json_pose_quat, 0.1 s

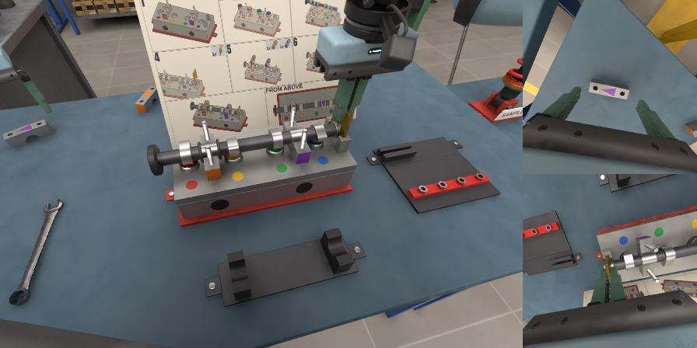R 554 -76 983, 0 0 -100, -36 93 0, 4. L 551 560 909, -1 1 -100, 71 -70 -1, 100. Base. Head 8 51. Camera 212 10 1231, 62 8 -78, 13 -99 0
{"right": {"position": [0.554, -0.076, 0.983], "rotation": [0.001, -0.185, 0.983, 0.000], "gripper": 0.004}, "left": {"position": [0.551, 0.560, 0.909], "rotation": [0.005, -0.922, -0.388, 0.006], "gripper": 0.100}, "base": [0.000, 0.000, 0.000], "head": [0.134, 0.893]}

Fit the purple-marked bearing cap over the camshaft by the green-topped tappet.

{"right": {"position": [0.554, -0.076, 0.978], "rotation": [0.002, -0.185, 0.983, 0.000], "gripper": 0.000}, "left": {"position": [0.551, 0.561, 0.909], "rotation": [0.005, -0.921, -0.388, 0.006]}}
